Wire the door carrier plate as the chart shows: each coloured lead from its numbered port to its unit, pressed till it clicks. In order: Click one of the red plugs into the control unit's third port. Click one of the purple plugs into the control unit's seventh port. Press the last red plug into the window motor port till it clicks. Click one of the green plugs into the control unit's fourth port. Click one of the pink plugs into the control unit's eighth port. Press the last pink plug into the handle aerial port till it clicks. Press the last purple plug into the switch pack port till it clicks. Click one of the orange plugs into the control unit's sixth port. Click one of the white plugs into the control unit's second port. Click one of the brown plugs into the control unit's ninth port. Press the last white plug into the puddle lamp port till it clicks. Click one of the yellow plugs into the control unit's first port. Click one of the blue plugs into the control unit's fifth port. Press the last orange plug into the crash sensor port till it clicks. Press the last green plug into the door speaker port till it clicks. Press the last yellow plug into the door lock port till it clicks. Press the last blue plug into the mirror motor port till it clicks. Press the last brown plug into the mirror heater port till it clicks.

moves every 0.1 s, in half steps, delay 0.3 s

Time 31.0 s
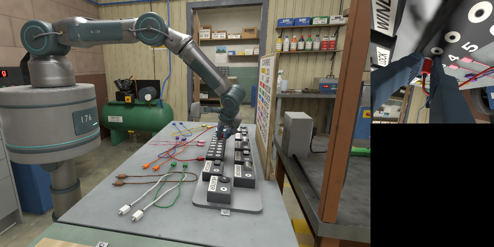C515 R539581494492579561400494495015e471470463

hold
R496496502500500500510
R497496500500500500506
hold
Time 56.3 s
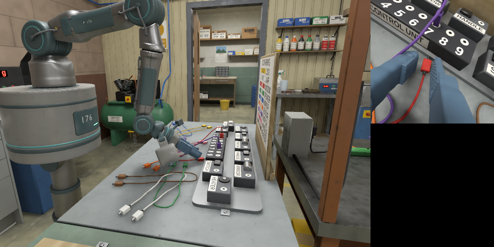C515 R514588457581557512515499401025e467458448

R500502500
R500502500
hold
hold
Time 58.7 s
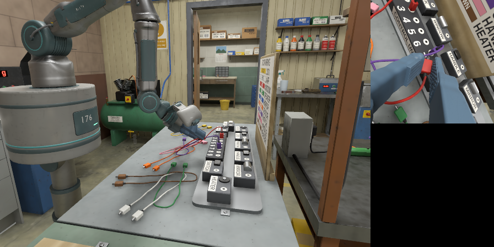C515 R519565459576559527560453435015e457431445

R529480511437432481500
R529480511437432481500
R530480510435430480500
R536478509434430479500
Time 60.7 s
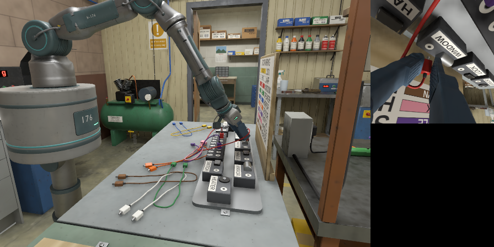C515 R560573469556579524468494595015e467446461

hold
hold
hold
R494498501
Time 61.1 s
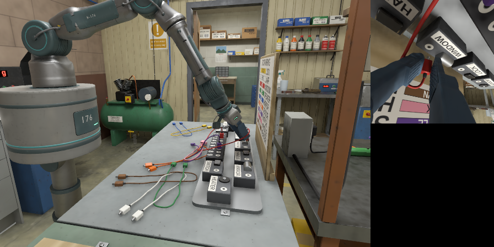C515 R560573469556579524469494595015e467446461

R493498500
hold
R496496499
hold
hold
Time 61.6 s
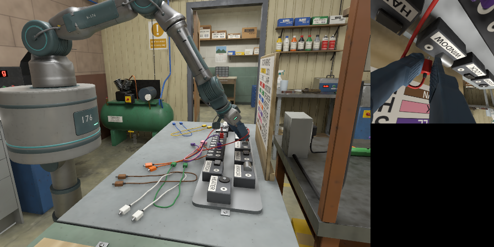C515 R559573469556579524469494595015e467446461

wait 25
R497506498
R498514496
R498518496
R497516498
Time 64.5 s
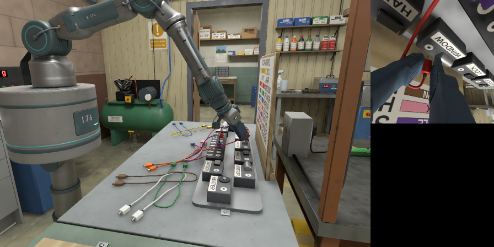C515 R559574469556579524469494595015e467446461

R496516499
R496516499
R497516500
R497520500
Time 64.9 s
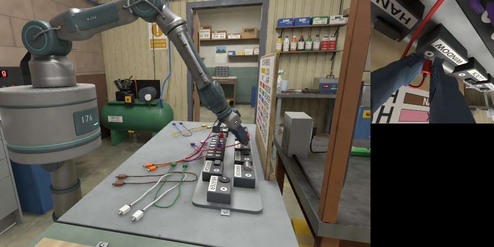C515 R560578468556579524469494595015e468450460

R497524500
R499526502
R497522500
R496516499
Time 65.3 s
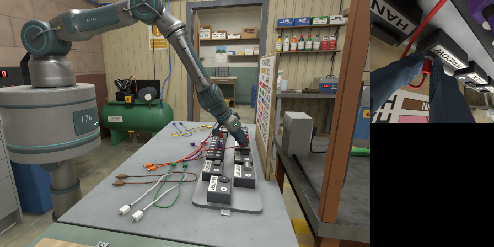C515 R559580468557579524469494595015e468452460

R496506499
R497496498
R497494498
hold
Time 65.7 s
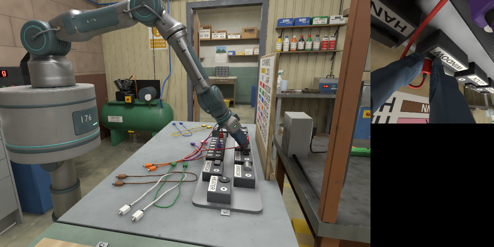C515 R560581469557578524468494595015e468453460

hold
R497494498501500498510
R497494498501500498506
hold
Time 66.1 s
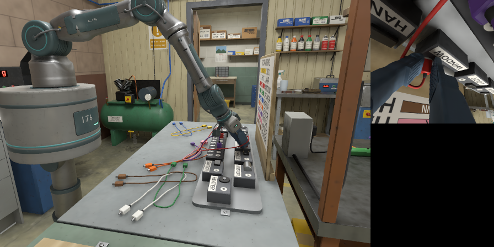C515 R560581469556579524469494595015e468452460

hold
R494494498
R490488497
R480474493
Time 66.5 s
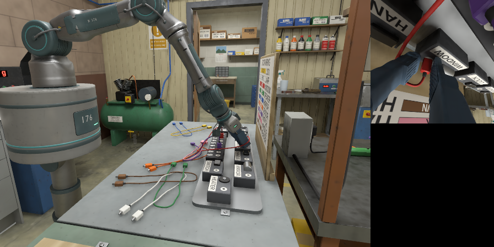C515 R560580469557579524468493595021e468452460

R469456488502502501500
R459434482508508503500
R448416477518516506500
R438408470535526510503
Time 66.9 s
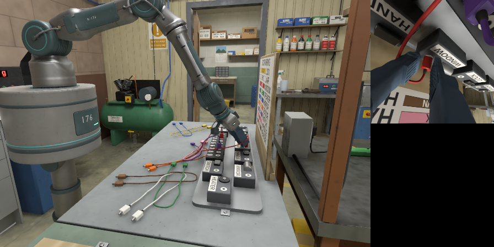C515 R556575467557579524469493595021e466446459

R434414462549536518503
R430432457557542527500
R424456455563546536500
R420480454565548543500
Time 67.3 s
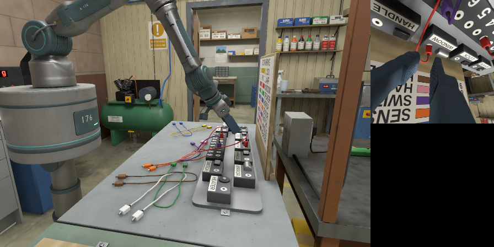C515 R545558461556577531488470595024e458429452

R420500454565548550500
R421512452562548555500
R423522453558546560500
R423534456554542564500
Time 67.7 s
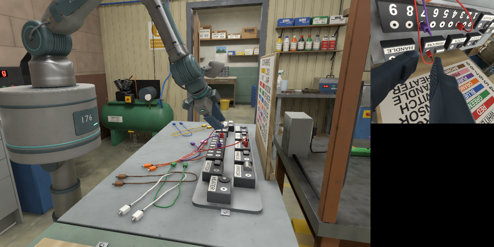C515 R529552451548573548532434568024e452424439

R423546459549538568500
R428558460544536569500
R433570463537532569500
R442578475528526560500
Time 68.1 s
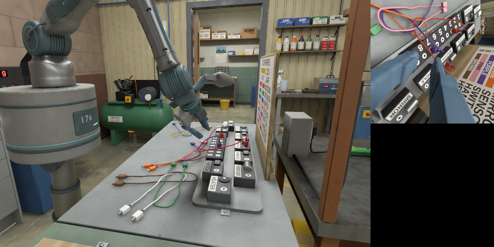C515 R513559441533570564577441524024e450433425

R457576488519518546500
R473562500509510529500
R489540509502504514500
R497520510499502504500
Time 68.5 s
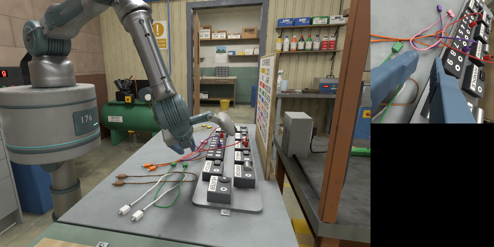C515 R502575435517565574597478497024e451452415

hold
hold
hold
R499498502
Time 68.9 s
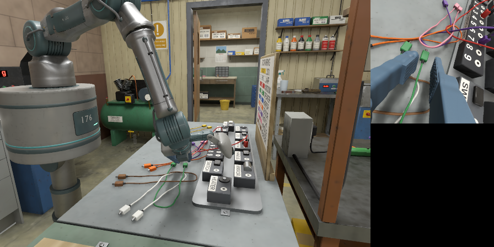C515 R500581436514565575599484495024e452458415

hold
R500498503
R502498504
hold
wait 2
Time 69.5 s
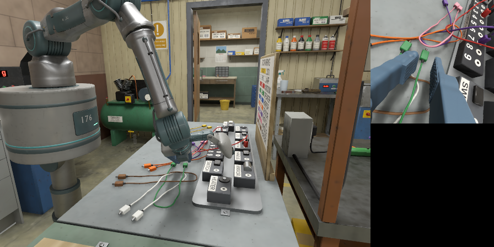C515 R501581436514565575599484495024e452458415

R494506515500502500500
R493516530500504500500
R492524539500504500500
R492526539500504500500
R496524529
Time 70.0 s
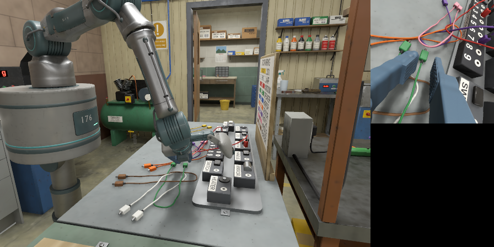C515 R500583438515565575599484494024e453458416

R501518518500502500500
R504512508
R502508504
R500510507
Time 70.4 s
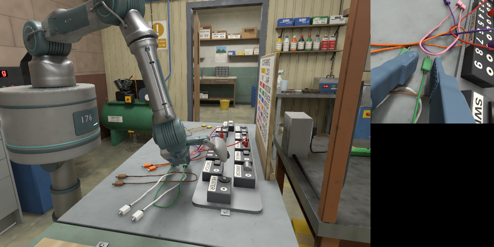C515 R500588444517565575598484492024e455461418

R500512510
R499514512
R496516512
R499508509
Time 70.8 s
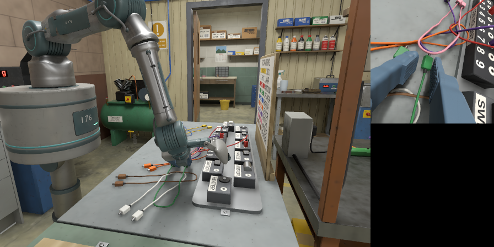C515 R501589444517564574598484491024e456462418

hold
hold
R499502504
R499498504
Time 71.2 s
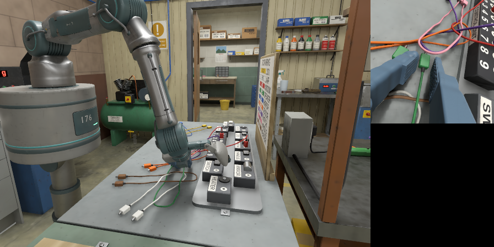C515 R501591445517565574598485491024e456464419

R499482504
R499466504
R500464510
R497478518
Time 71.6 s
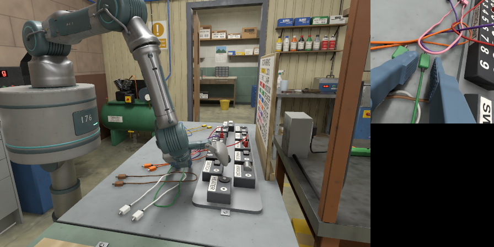C515 R501591445516565574598485491024e456463419

R499498514
R498514506
R498518499
R498514496
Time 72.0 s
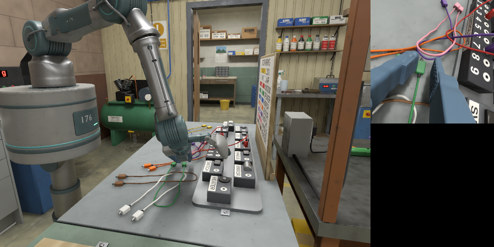C515 R501586448517565574598484491024e456458420

R500510497
R497508500
R499508502
R499508502
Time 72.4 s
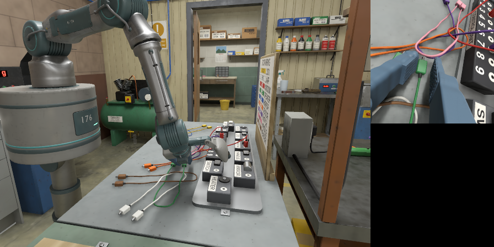C515 R501590447517564575598484491024e456462420

hold
hold
R499502502498500499503
hold
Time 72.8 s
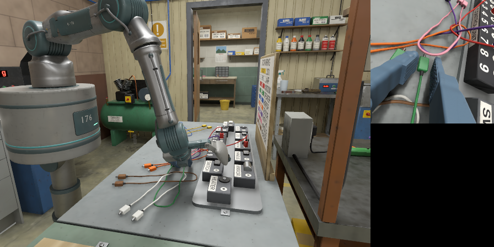C515 R501591447517564575598485491024e456464420

R499502502498500499503
hold
hold
R498502503498500499475
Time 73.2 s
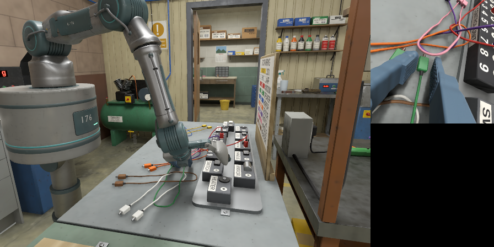C515 R501591447517565574598485491025e456464420

hold
hold
hold
hold
hold
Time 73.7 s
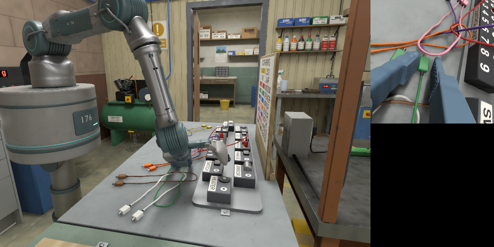C515 R501591447517565574598485491016e456463420

hold
hold
R499498502
hold
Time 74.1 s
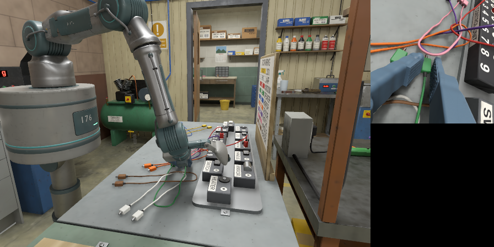C515 R501591447517565574598484491016e456463420

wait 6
R498498503500500500510
R498498503500500500506
hold
hold
hold
hold
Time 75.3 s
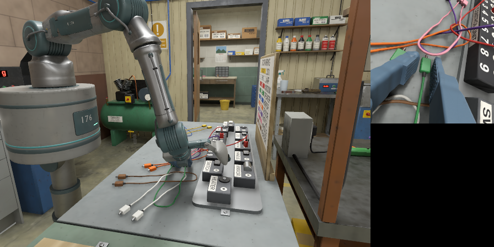C515 R501591447517565574598484491024e456463420

R499498504
R500498507
R500500507500500500478
hold
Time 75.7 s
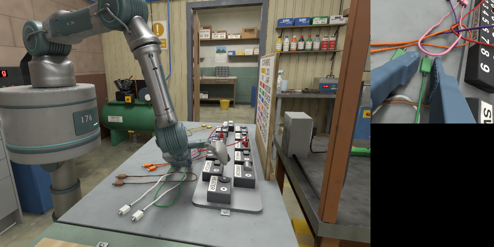C515 R501591447517565574598484491022e456463420

hold
hold
hold
hold
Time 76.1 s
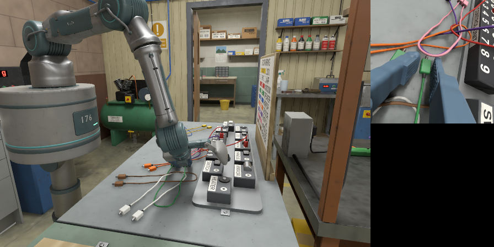C515 R501591447517565574598485491017e457463420

hold
hold
R498492496
R499478492500498497500
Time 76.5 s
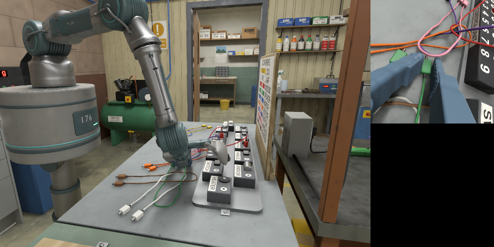C515 R501591447517565574598485491016e457463420

R503454490497496490500
R508434493495492484500
R519414509488484469500
R527404527481476454500
R536404546472468443500
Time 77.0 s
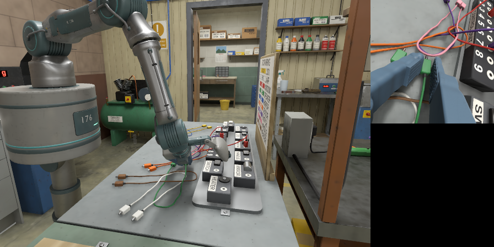C515 R502585445519565574598480493016e455455420

R542414555469462438500
R545426560463458436500
R546438563460456436500
R547450564454452437500
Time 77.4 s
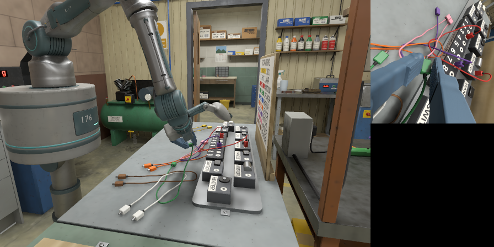C515 R508566451529568567584448517016e453435430

R547460564453450439500
R547470564450448443500
R544482565447448447500
R544502565447448451500
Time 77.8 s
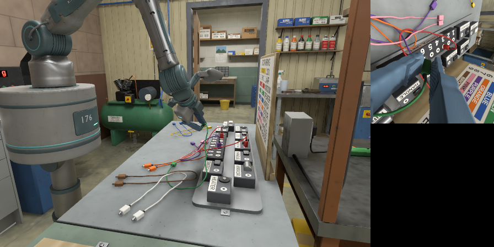C515 R519555464541572556541430559016e452422444

R542526561447448457500
R539554555452452467500
R533570549459460475500
R526574539470470483500
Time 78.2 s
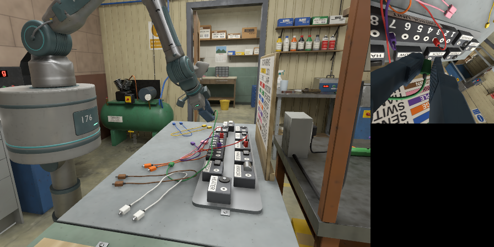C515 R529553478549575545489454588016e455422458

R519566529481480489500
R508546516490490493500
R502528507
R499510502
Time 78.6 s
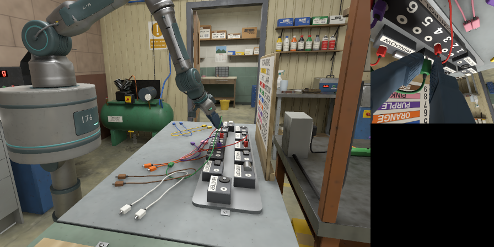C515 R536568488550578538460482590016e462434467

hold
hold
hold
hold
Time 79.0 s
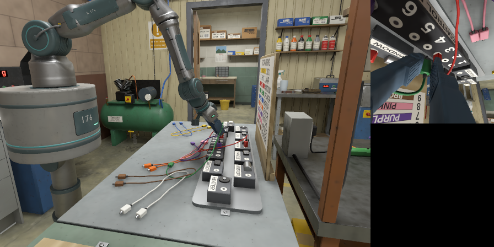C515 R537573489550578537457485589016e464437468

R497498498
R495496496
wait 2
R498498499
hold
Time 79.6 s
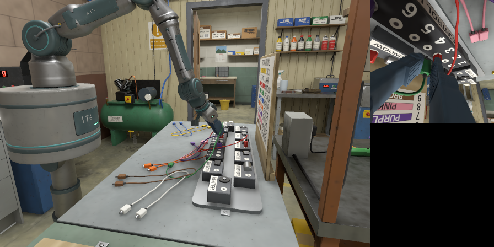C515 R537573489550578537457485589016e464437468

R498504499
R499512502
R499516502
R499516502
R499516502
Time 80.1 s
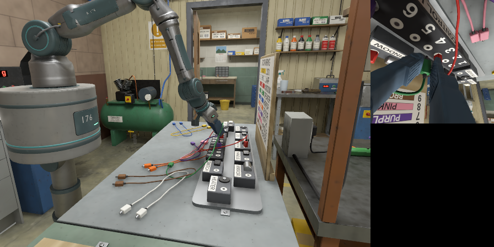C515 R537574489550578537457485589016e465438468

R497516500
R498516499
R498518499
R497522500499502502500
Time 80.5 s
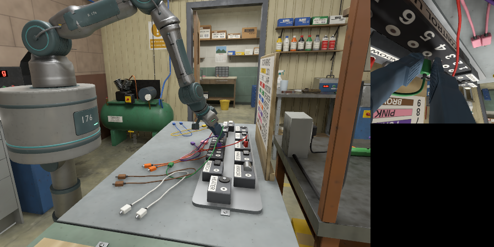C515 R538578489550578537457485589016e466442468

R497526500
R496526502
R495524504
R495516504
